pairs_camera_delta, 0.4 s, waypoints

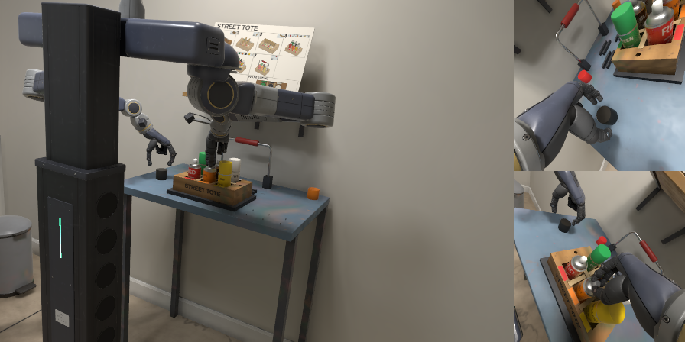R -161 -29 1354, -12 94 31, -16 -33 93, 4, tips 16 37 124, 25 56 126, 5 56 124, -10 41 58, -21 40 53. L -383 -34 1531, -11 96 25, -90 1 -43, 60, tips 15 -9 124, 24 -84 125, 6 -84 125, -10 -40 66, -21 -39 59. Base. Camera 460, 11 -96 -25

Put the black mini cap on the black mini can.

R: position x=+2 y=+8 z=+1 rotation rx=+0.7 ry=-11.3 rz=-3.2 grip=-4 thumb thumb_x=+2 thumb_y=+23 thumb_z=-10 index index_x=-5 index_y=-16 index_z=-7 middle middle_x=+1 middle_y=-9 middle_z=-4 ring ring_x=+0 ring_y=+1 ring_z=-1 little little_x=+0 little_y=+1 little_z=-2 | L: position x=+0 y=+0 z=+0 rotation rx=+0.0 ry=+0.0 rz=+0.1 grip=+1 thumb thumb_x=+0 thumb_y=+0 thumb_z=+0 index index_x=+0 index_y=+0 index_z=+0 middle middle_x=+1 middle_y=+0 middle_z=+0 ring ring_x=+0 ring_y=+0 ring_z=+0 little little_x=+0 little_y=+0 little_z=+0 | base forward=+0 left=+0 turn_left=+0.0
